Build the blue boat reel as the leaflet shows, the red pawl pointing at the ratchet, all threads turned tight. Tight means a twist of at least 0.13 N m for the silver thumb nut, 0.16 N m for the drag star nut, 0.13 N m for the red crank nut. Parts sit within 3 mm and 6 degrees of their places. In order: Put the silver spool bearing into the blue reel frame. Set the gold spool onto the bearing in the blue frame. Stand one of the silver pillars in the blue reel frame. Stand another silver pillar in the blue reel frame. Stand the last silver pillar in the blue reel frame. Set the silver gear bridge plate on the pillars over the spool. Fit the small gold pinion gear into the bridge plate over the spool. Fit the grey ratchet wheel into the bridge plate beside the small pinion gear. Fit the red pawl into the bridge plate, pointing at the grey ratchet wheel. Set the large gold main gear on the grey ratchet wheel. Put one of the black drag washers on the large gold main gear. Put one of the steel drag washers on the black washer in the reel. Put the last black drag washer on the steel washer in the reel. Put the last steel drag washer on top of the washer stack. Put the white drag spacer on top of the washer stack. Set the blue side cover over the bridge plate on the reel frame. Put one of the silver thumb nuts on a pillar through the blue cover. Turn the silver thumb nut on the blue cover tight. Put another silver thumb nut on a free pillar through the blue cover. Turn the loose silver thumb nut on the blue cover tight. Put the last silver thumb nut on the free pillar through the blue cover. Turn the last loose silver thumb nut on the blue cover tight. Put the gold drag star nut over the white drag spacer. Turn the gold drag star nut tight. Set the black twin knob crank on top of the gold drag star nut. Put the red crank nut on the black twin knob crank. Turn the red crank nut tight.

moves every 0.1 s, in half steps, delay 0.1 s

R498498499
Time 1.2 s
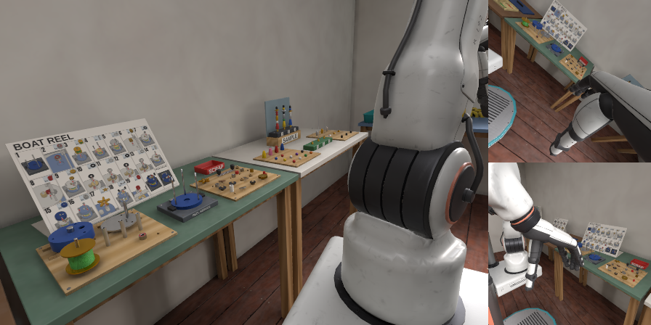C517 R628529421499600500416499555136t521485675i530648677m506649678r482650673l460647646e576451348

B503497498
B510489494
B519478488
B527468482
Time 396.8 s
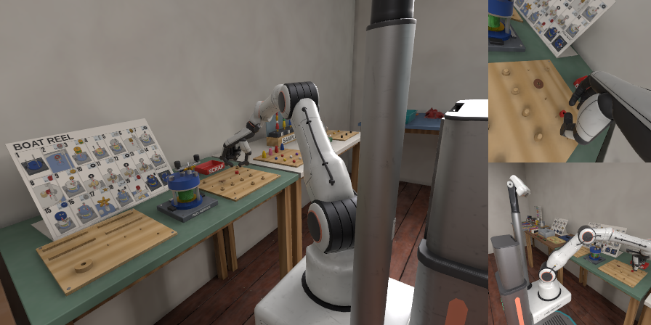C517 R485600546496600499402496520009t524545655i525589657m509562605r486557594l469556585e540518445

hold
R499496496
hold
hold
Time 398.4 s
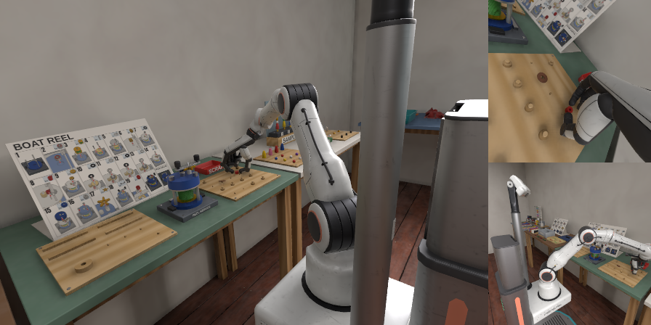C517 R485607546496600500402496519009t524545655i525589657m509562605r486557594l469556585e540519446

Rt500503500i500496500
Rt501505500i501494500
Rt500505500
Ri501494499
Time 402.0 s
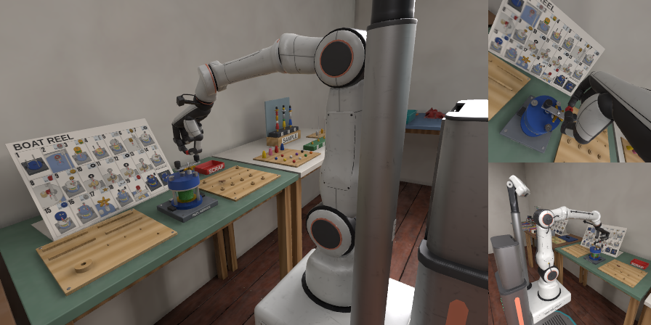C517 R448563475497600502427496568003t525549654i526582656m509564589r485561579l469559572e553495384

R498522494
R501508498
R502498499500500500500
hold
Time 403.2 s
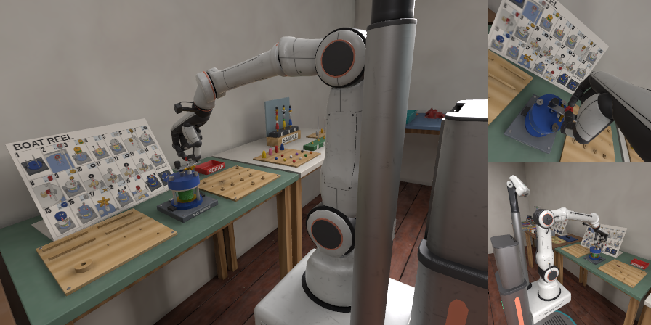C517 R448566474497600502427497568003t525549654i526582656m509564589r485561579l469559572e553495385

hold
hold
R500500500499502498500
R500504500499502496500
R500508500
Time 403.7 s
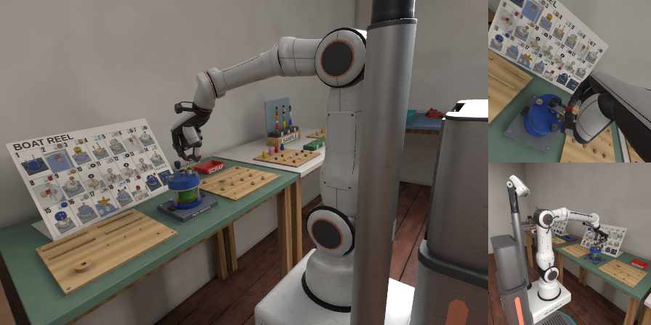C517 R448566475498600501428498569003t525549654i526582656m509564589r485561579l469559572e552495385

R501510502
R502510499
R502508499
R502506499
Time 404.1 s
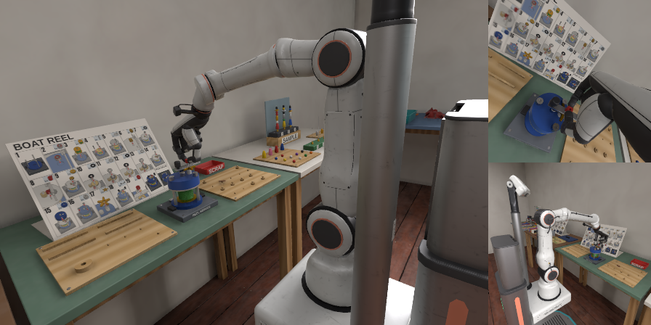C517 R448568475499600501428498569003t525549654i526582656m509564589r485561579l469559572e552495386

hold
hold
hold
Rt500503499i500497499
Rt500499500i500499500
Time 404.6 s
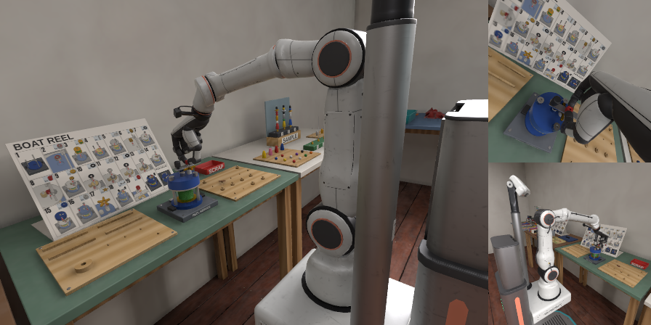C517 R448569475499600501428498569003t525549654i526582656m509564589r485561579l469559572e552495386

Ri500501500
Rt500498500i500502500
Rt500498500
Rt500497500i500502500
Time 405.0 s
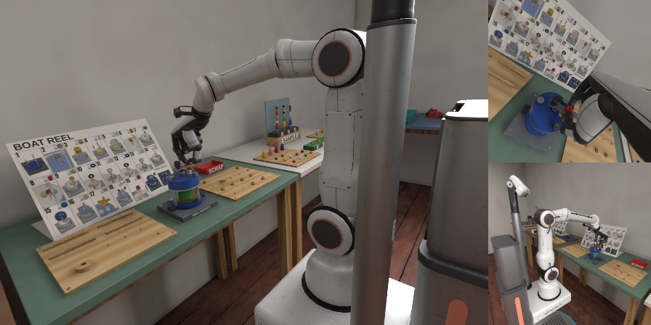C517 R448569475499600501428498569006t525547654i525585657m509564589r485561579l469559572e552495386

Rt500497500i499505499m500498506r500497504l501498503
Rm500497510r501496505l501497505
Rm500498512r500497509l501497508
Ri500501500m500500509r500500506
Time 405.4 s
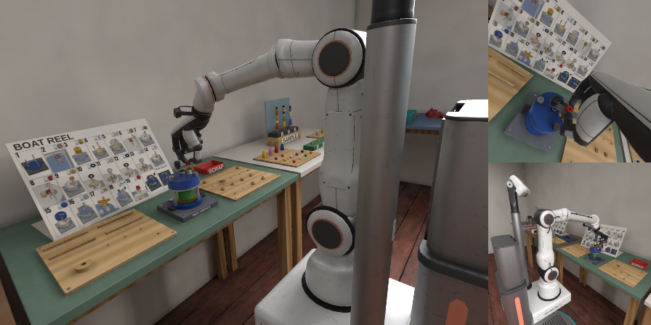C517 R448569475499600501428498569010t524544654i525589656m509561597r486558584l469557576e552495386

R505500488499500498500t500499501m500501506r500500504l501500504
R512500469498500499500m500500503r500500503l501500502
R515500473498500499500m500500502r500499504l501500503
R510500499r500500503
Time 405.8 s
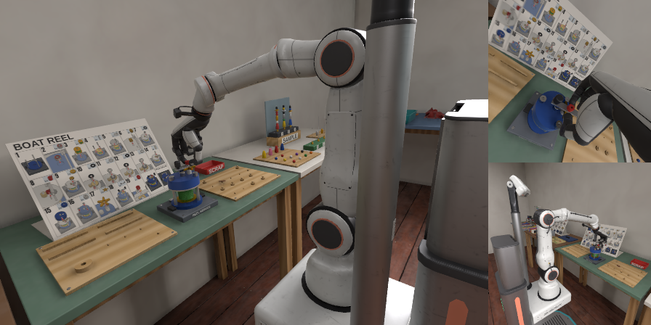C517 R449569471499600500428499569014t524543655i524595658m509561604r486557590l470556582e554495384

R514502512i501492498r500500503l500500502
R524502511i501491498
R524500516i501491498
R507500531i502490497
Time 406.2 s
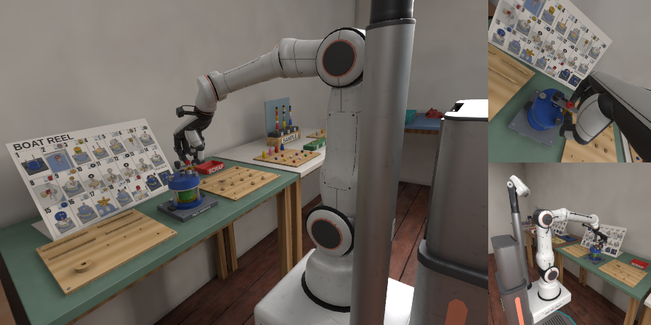C517 R452569474500600500428500569014t524543655i524594658m509562605r486557594l469556584e554495384

R484500536i501492497
R465500529i500498499
R465498509i499503501
R480498483i499504501
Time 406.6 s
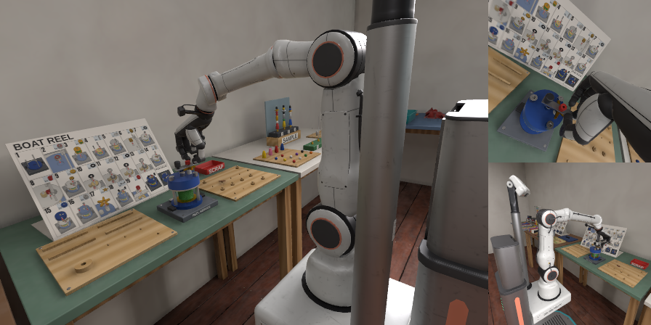C517 R448570480500600499427501569010t524543655i525586655m509562605r486557594l469556585e548495389

R486498473501500502500
R475498478t504503499
R477498480t505506498
R495498470t504509497
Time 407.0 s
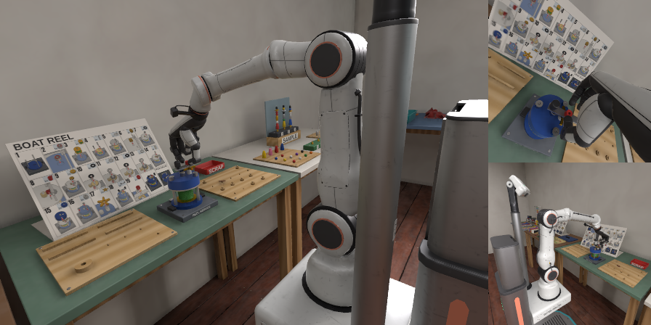C517 R444570475500600499427501569017t523537657i525589656m509562605r486557594l469556585e548495389

R522498468t502508497
R542498475t500502499
R539498492t499499501
R523498514t498497501
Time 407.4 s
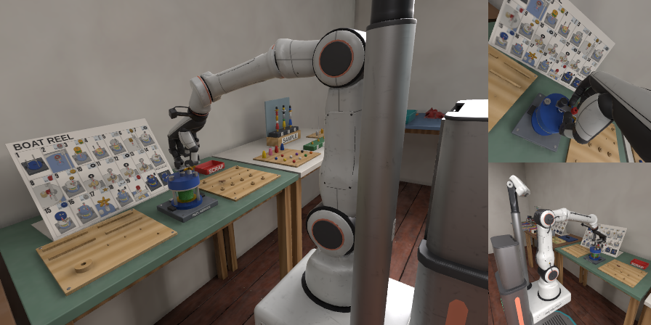C517 R448569470499600500427500569010t526546653i525592657m509562605r486557594l469556585e554495384

R523502527
R532502522i500495499
R524500518i501493498
R507500529i501492498
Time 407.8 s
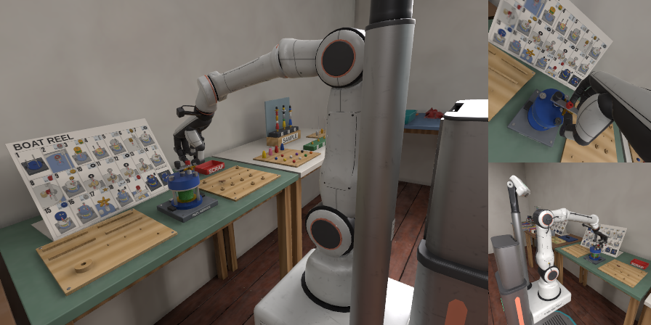C517 R452569474500600499427500569013t524543654i524594658m509562605r486557594l469556585e554495384

R484500536i501493498
R463500530i500499499
R465498509i499502500
R482498482
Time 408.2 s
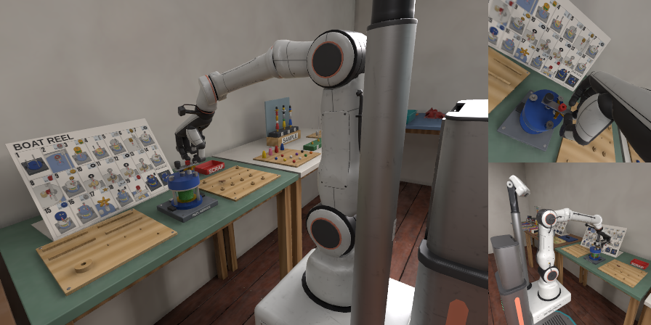C517 R447570480500600499427501569010t524543654i525587656m509562605r486557594l469556585e548495390

R486498473i500502501
R474498476t505503500
R477498480t505505499
R495498470t505509498
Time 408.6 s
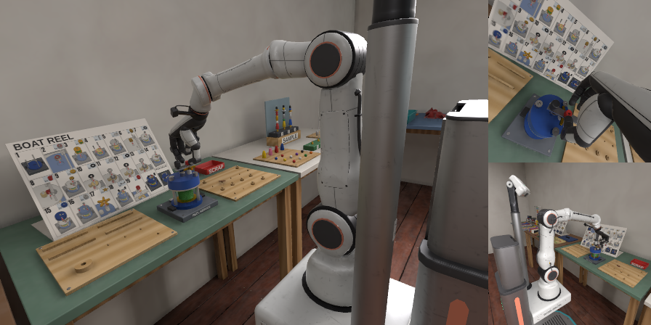C517 R444570475500600499427501569017t523537656i525590657m509562605r486557594l469556585e548495389

R521498466t503508498
R541498475t500502499
R539498492t499499500
R523500514t498498500
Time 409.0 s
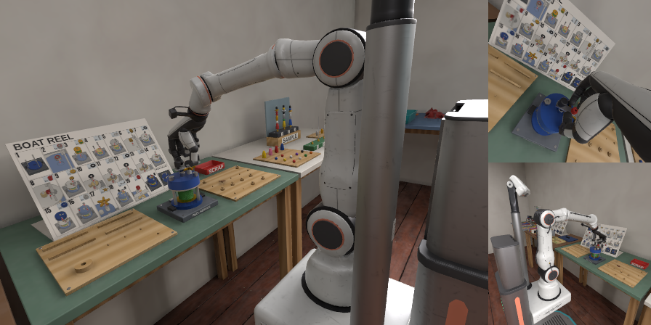C517 R448569470499600500427500569010t526546654i525592657m509562605r486557594l469556585e554495384

R516502524i499497499
Ri499495498
Ri500494498
Ri501493498
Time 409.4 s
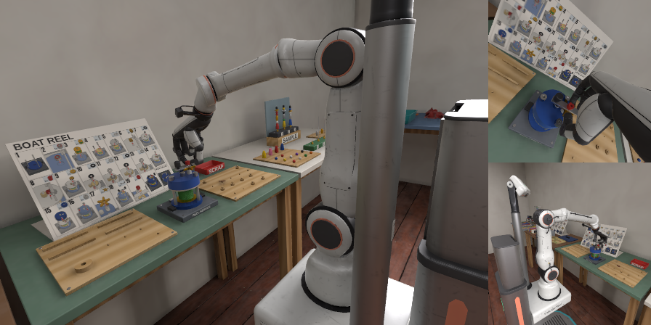C517 R450570473500600499427500569012t525544654i524594658m509562605r486557594l469556585e553495384

Ri501492498
R506498500i501492497
R517498501i501491497
R525498507
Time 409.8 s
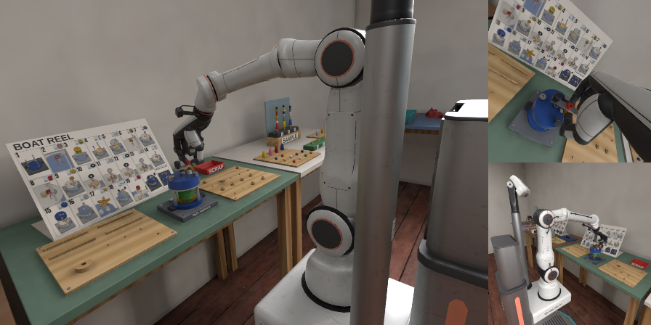C517 R450569473500600499427501569012t525544654i524593658m509562605r486557594l469556585e553495384

R515498521i501490496
R491500534
R470500532
R463500517i499503501
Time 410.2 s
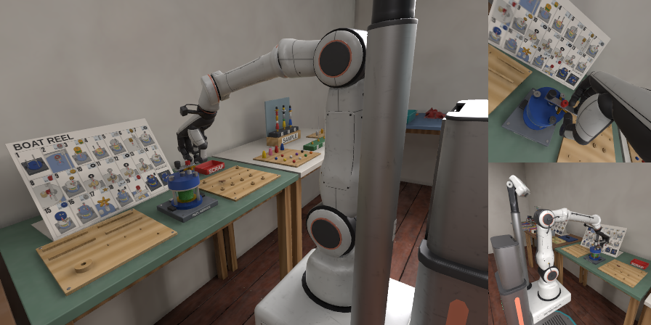C517 R451569479500600499428501569008t525544654i526584654m509562605r486557594l469556585e550495388

R474498491i499505502
R488498474i499505502
R480498475t504502500
R471500480t506503500
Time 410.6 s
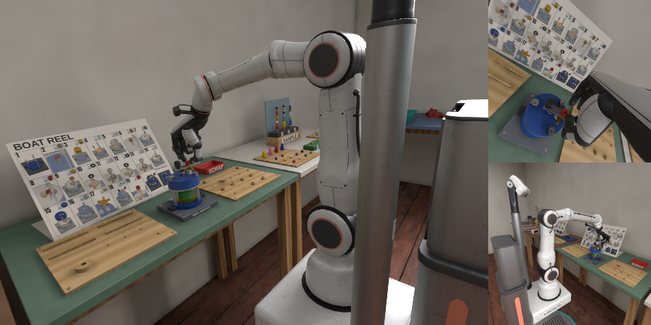C517 R446569477500600499427501569013t520541655i525589656m509562605r486557594l469556585e549495389

R486500473t506506499
R511500467t504509498
R535498471t501504498
R543498483t499500500
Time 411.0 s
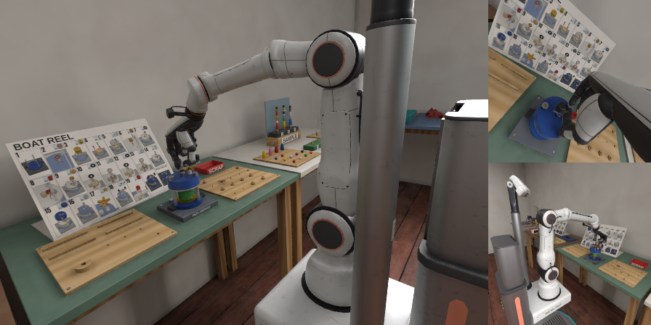C517 R445570471500600500427500569009t527545654i525590656m509562605r486557594l469556585e552495385

R531498505t498498500
R520500523
R527502527i500495499
R530502518i500493498
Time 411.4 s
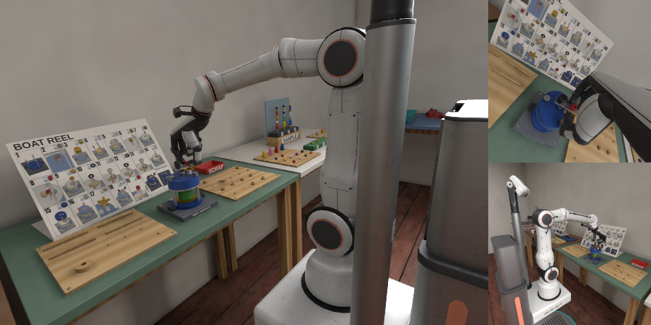C517 R450569472500600500427500568013t525544654i524594658m509562605r486557594l469556585e554495384

R516500524
R492498536i501493497
R470500532i500497499
R463500515i500501500
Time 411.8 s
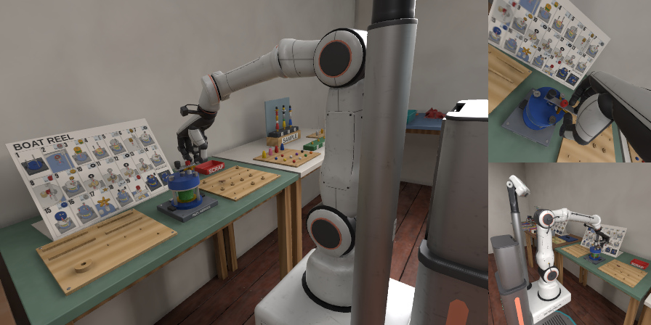C517 R451569479500600499427501569010t525543654i525588656m509562605r486557594l469556585e550495388

R474498491
R487498477i500502501
R480498475
R473498481t505504499
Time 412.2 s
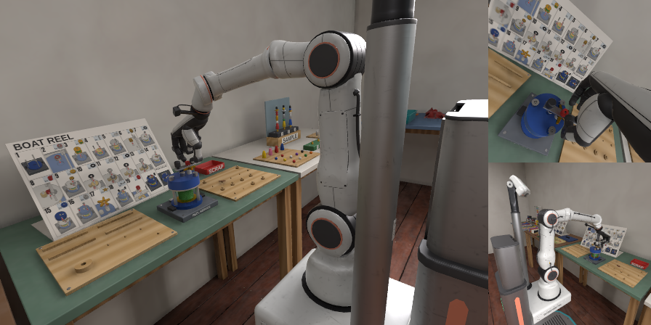C517 R446570477500600499427501569014t521540655i525589656m509562605r486557594l469556585e549495389

R486500475t505507499
R509500468t504509498
R534498469t501505499
R545498482t499500500
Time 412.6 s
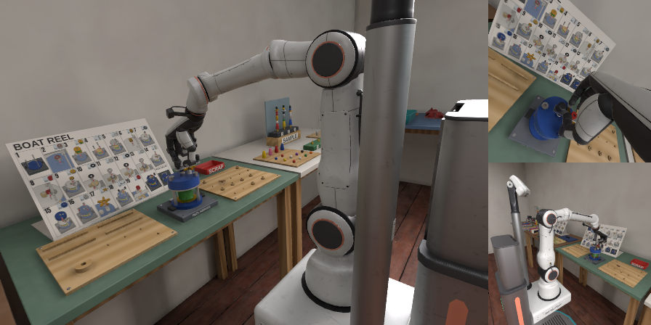C517 R445570471500600500427500569009t526545654i525590657m509562605r486557594l469556585e552495385

R531498505
R520500523t498498500
R527502527i499496498
R531502520i499494497
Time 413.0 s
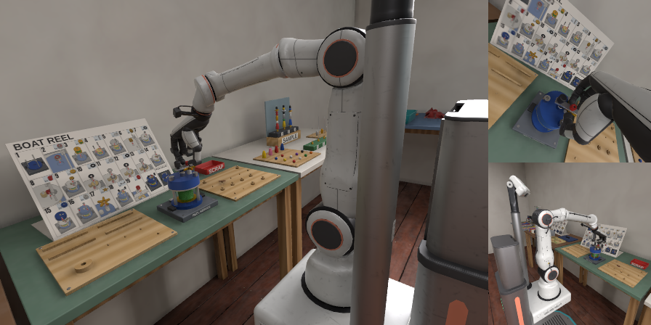C517 R450569472500600500427500568013t525544654i525595658m509562605r486557594l469556585e554495384

R516500524i500492497
R492498536i501492498
R471500534i500497499
R463500517i499501500
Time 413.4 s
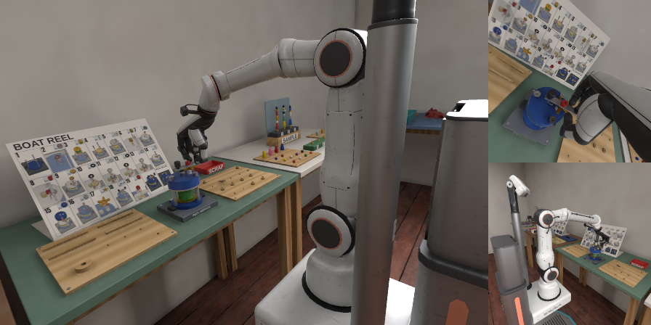C517 R451569479500600499427501569010t524544654i525587656m509562605r486557594l469556585e550495388

R474498491i499502501
R486498475i500502501
R480498475t505501500
R473498479
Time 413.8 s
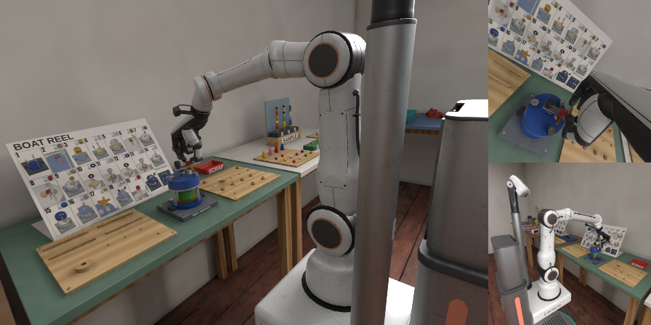C517 R446570477500600499427501569014t519540655i525589656m509562605r486557594l469556585e549495389

R486500473t507506499
R509500466t505509498
R535498471t501505499
R543498485t499500500
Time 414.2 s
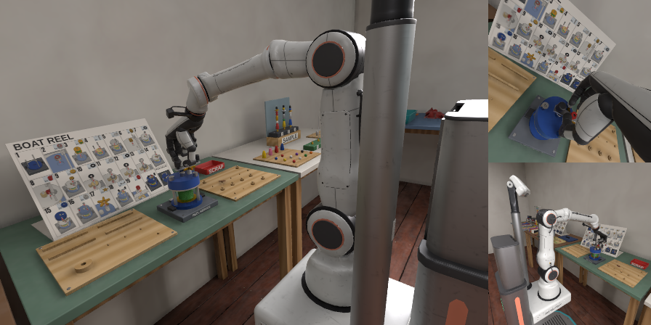C517 R445570471500600500427500569010t527545654i525590657m509562605r486557594l469556585e552495385

R531500505t498498500
R517500522t498498500
R513502523i499496499
Ri499494498
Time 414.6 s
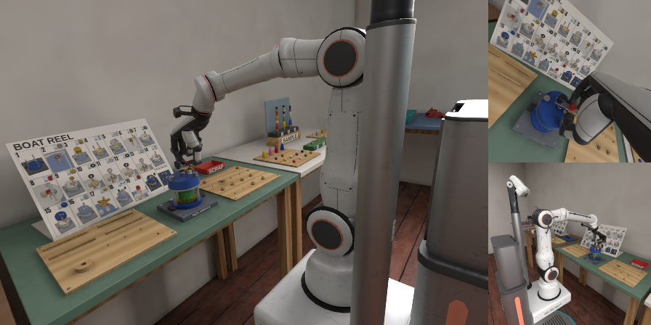C517 R449569472500600500427500568013t525544654i525594658m509562605r486557594l469556585e553495384

Ri500494498
Ri501493498
R506500500
R517500501i501492497
